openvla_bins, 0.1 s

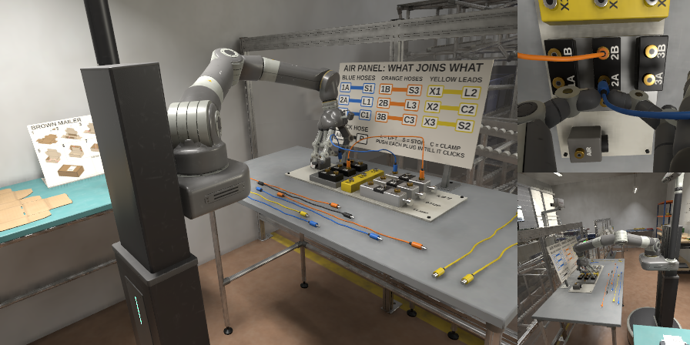R 305 -69 1423, 20 97 14, -84 24 -49, 6, tips 0 -16 158, 30 108 170, 0 13 161, -30 95 176. Base. Camera 521, -8 -94 -32

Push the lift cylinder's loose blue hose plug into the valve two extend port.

128 128 128 128 128 128 0 128 128 128 128 128 128 128 128 128 128 128 128 128 128 128
